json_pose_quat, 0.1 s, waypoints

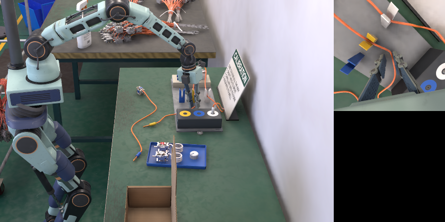R 680 -81 836, 16 -3 -99, 68 -72 14, 22. Base. Camera 90 -1841 1887, 22 83 -51, 97 -24 2
{"arm": {"position": [0.680, -0.081, 0.836], "rotation": [0.046, 0.924, 0.373, 0.069], "gripper": 0.022}, "base": [0.000, 0.000, 0.000]}

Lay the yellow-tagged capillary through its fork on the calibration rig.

{"arm": {"position": [0.672, -0.082, 0.873], "rotation": [0.052, 0.924, 0.372, 0.073], "gripper": 0.032}}
